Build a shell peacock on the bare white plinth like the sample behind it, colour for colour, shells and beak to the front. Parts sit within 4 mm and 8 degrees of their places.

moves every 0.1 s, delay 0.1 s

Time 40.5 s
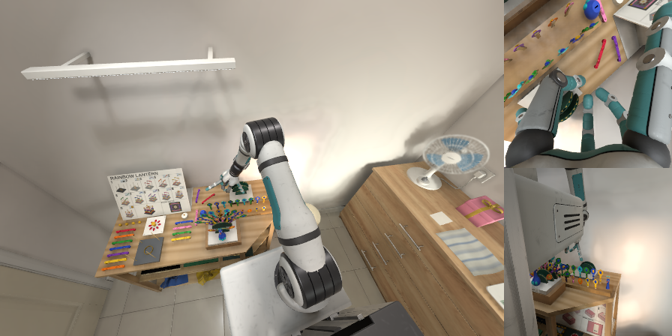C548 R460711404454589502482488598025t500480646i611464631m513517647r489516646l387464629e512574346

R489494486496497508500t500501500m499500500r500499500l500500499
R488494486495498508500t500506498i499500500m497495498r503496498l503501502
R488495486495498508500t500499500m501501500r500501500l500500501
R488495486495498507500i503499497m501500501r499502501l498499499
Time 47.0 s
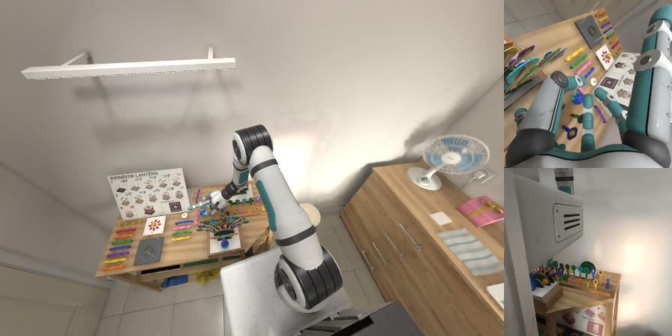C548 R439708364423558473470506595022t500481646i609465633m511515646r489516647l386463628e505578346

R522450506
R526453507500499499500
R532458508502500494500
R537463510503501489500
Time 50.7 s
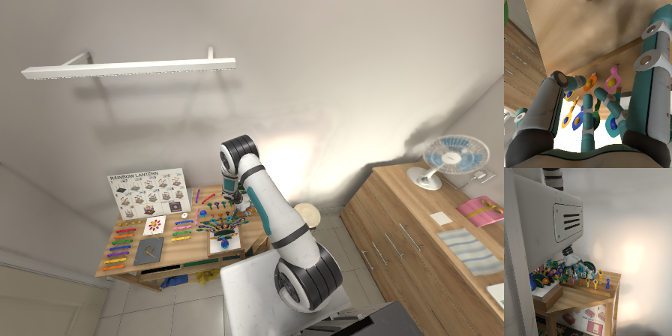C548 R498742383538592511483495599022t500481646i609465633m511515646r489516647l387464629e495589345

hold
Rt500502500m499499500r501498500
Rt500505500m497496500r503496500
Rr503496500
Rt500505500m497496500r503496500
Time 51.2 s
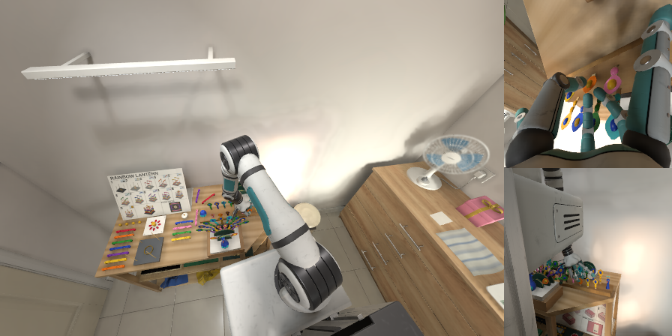C547 R498742383538592511483495598017t500484647i609465633m510514647r490513647l387464629e495589345

Rt500505500m497496500r503495500
Rt500505500m497496500r503495500
Rt500505500m497496500r504495500
Rt500505500m496495499r505494501
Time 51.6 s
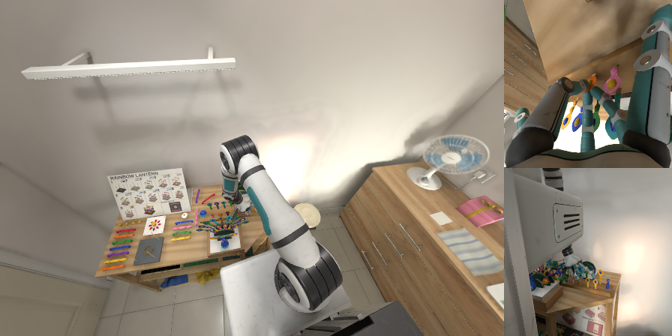C547 R498742383538592511483495598006t500490647i609465633m507509647r493509648l387464629e495589345

Rt500505500m495494502r505494501
Rt500502499m495495501r504497497
Rt500504497i502499499m496496495r506494493l504501503
Rt500504496i499500501l506502505
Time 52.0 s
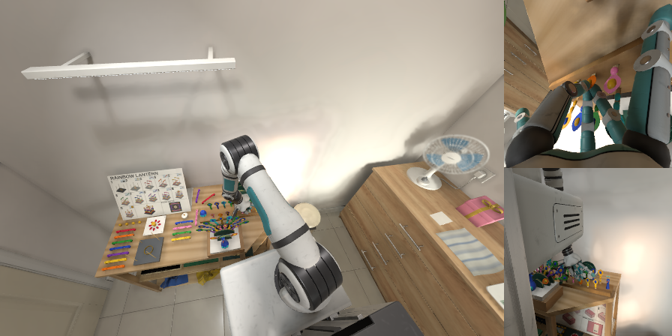C547 R498742383538592511483495598002t500492648i609465633m507507652r494507650l388464629e495589345

Ri498501502r504495495l506502505
R501498499i496501503l505502504
R501488499r504496497l506502504
R501477500500500501500l505502504
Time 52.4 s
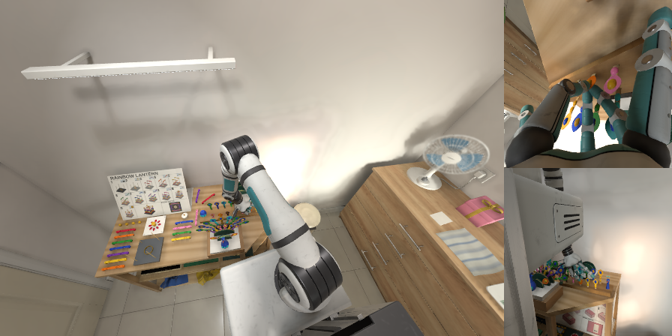C548 R498741383538592511483495598002t500492646i606465635m507506647r494506647l395466635e495589345

R503465504499500505500t500504498i496501503l504501503
R505458511498500510500i495502503l503501503
R507454518497499514500l503501502
R509454522496499517500i497501502
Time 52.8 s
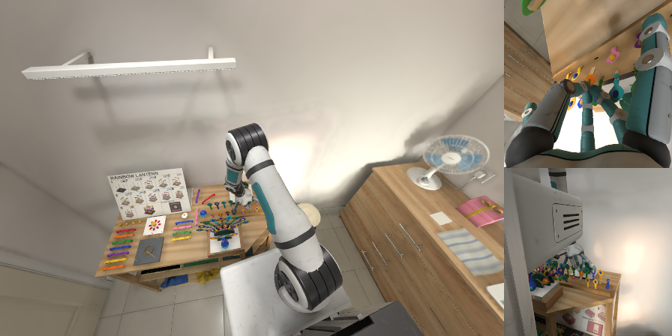C547 R499727386528595509483495599001t500492646i601467638m507506647r494506647l399467639e501577343

R510459525496500518500i498501501
R510466527496500518500
R510476529497499518500
R511485532497499517500
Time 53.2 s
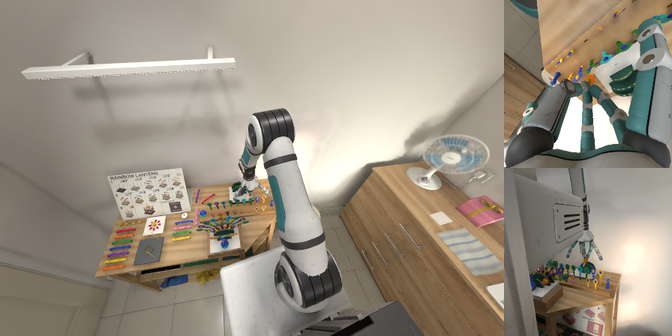C547 R501711397503600504484497599001t500493646i599468640m507506647r494506647l401468640e516564341

R511498533497499517500
R510509532497499517500
R509521530497500517500
R508530528497500518500
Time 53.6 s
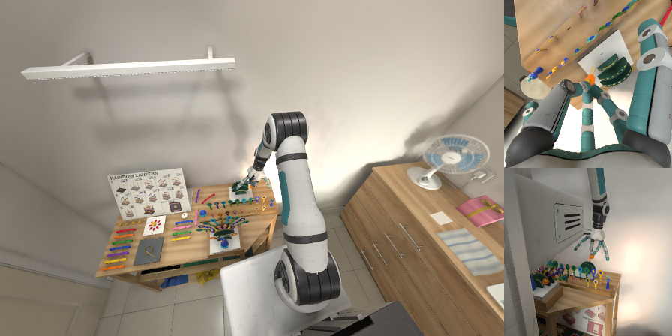C548 R504711411479598498484498599001t500493646i598468640m507506647r494506647l401468640e527569347

R507537524497499518500
R505539520498499517500
R503536515498500514500
R501531510499500510500
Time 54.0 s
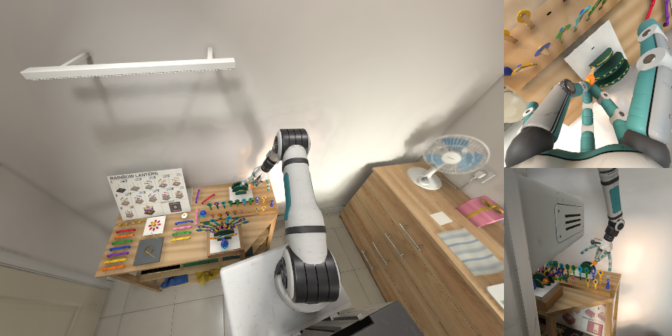C548 R506728422454588493483499599001t500493646i598468640m507506647r494506647l401468640e537595360

R499524506500500506500
R498517503500500504500
R498509501
hold
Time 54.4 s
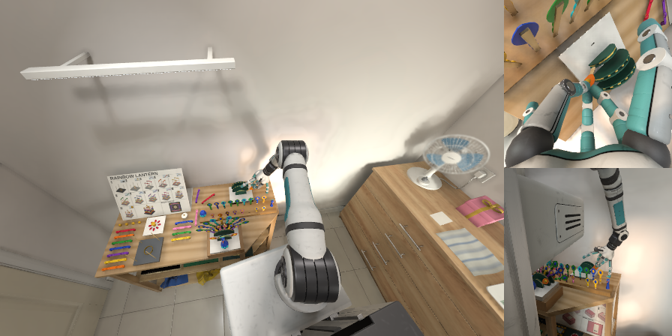C548 R505736424448585492483499599001t500493646i598468640m507506647r494506647l401468640e538605362

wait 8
R500499499
hold
hold
hold
hold
hold
R500498498502501501500
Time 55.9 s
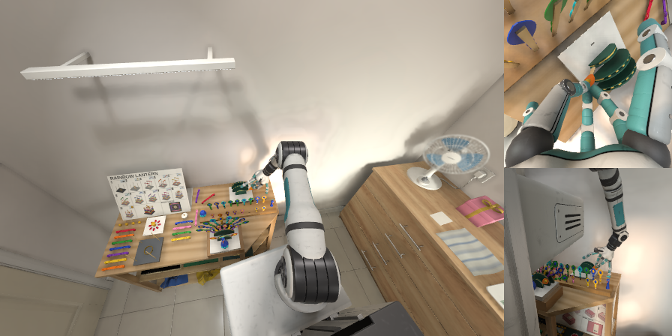C548 R505736424448585492483499599001t500493646i598468640m507506647r494506647l401468640e538606362

R499498497503502501500
R499497496504502500500
R499497496504502500500
R498497496504502500500
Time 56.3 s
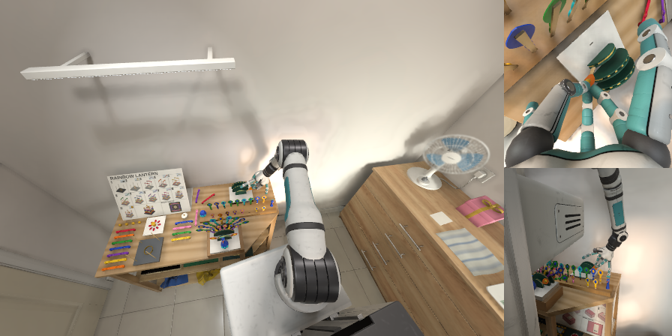C548 R504736423447585496485495599001t500493646i598468640m507506647r494506647l401468640e538603362

R498499496504501500500
R496500497
R495502498
R496502499
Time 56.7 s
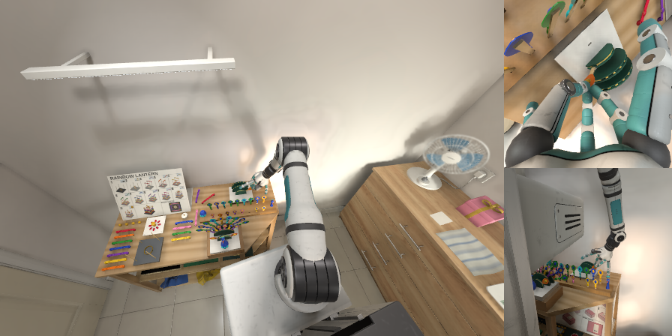C548 R503736422447585501487490599001t500493646i598468640m507506647r494506647l401468640e538600361

hold
R500499499
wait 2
R497501498
R495503498
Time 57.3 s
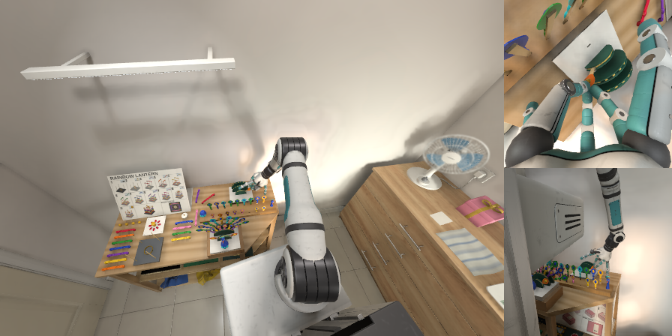C548 R502736422447585501487490599001t500493646i598468640m507506647r494506647l401468640e537601361

R494504498
R494504499501501500500
R496502498
R499500498
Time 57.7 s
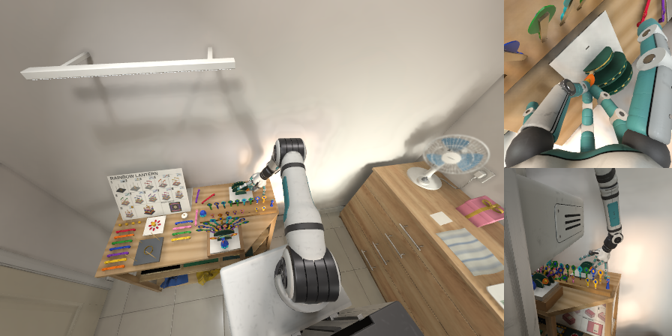C548 R500738422447585502487490599001t500493646i598468640m507506647r494506647l401468640e535602361

hold
hold
hold
Rt500502499m498499499r502498499
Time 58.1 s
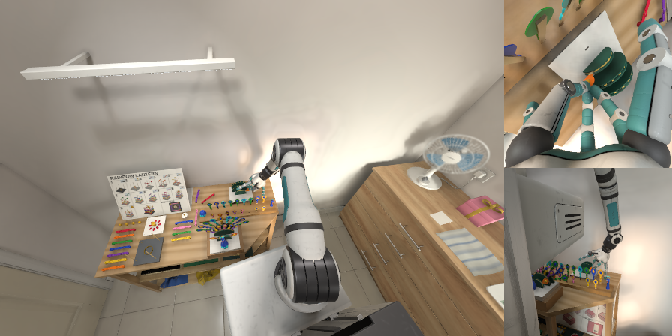C548 R499739422447585502488490599001t500493646i598468640m507506647r494506647l401468640e535602361

Rt500499500m500499500r500499500
Rm500501500r500501500
Rt500499500m500501500r500501500
Rt500499500m500501500r500501500
Rm501501500r499501500
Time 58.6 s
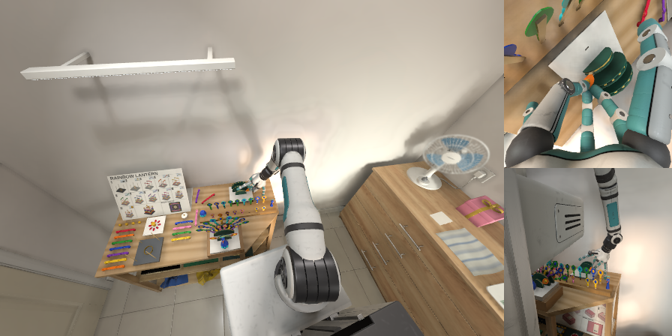C548 R499739422447585502488490599004t500491646i598468640m508507648r493507648l401468640e535602361

Rt500495500i501500499m502504500r497504500l499500499
Rt500492500i507498495m503507499r496507499l493498495
Rt500492500i509497494m503507499r496508499l490497493
Rl490496492
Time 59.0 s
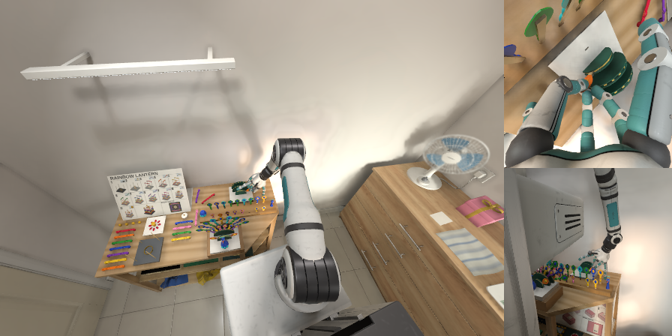C548 R499739422447585502488490599011t500487646i600468638m509510647r491510647l400468639e535602361

Ri506498496m501503500l493497494
Rt500499500i506498495l495498496
hold
hold
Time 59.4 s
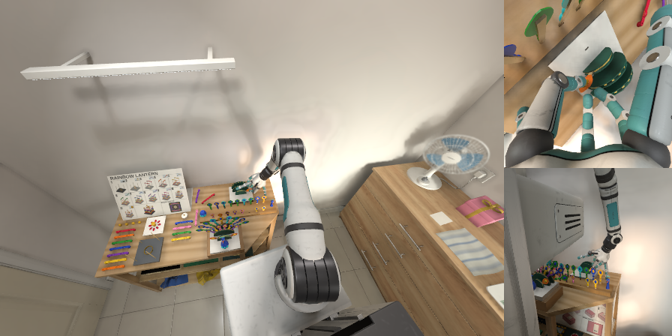C548 R499739422447585502488490599022t500481646i611464631m511515647r489516647l388463630e535602361

R505492499
R509485499500500499500
R510479499500500495500
R508478497501500490500
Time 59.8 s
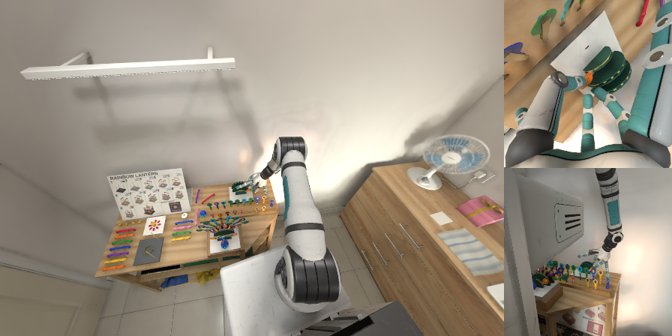C548 R501736422448585503488490599022t500481646i612464630m511515647r489516647l387463629e536599361

R503478495501500487500
R499481491501500486500
R496483488501500485500
R495483486501501483500
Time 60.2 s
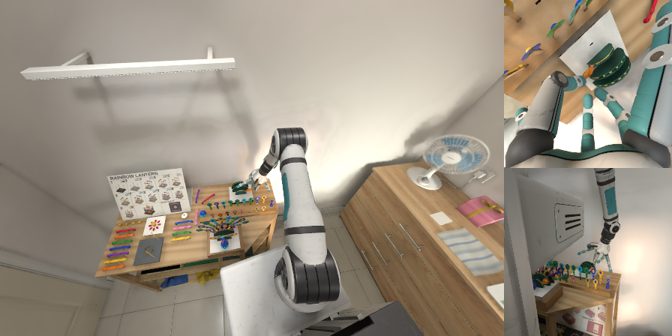C548 R503728420463593504486490599022t500481646i612464629m511515647r489516647l388463630e532587357

R494484485501501482500
R493486484501500482500
R493488484501500483500
R493489485501501483500
